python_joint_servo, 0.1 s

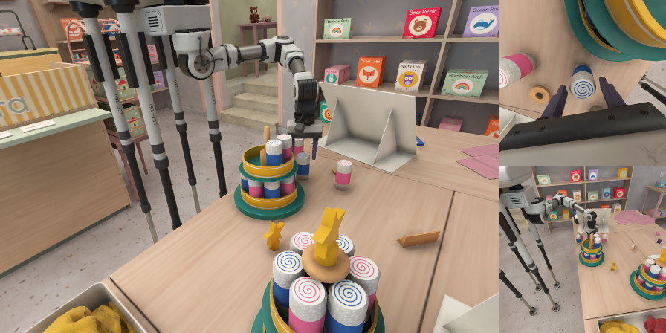R joints -72 93 104 122 95 77 8, 633 86 854, 0 0 -100, -85 -53 0, 61. Torso joints 674. Base. Camera 1026 -643 1274, -58 66 -49, 77 63 -6
arm.servo_j([-1.258, 1.620, 1.815, 2.132, 1.661, 1.342, 0.133])
arm.gripper.move(0.061)
torso.move(0.674)
base.move(0.000, 0.000, 0.000)

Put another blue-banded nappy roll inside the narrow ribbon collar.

arm.servo_j([-1.258, 1.606, 1.839, 2.131, 1.692, 1.323, 0.128])
arm.gripper.move(0.032)
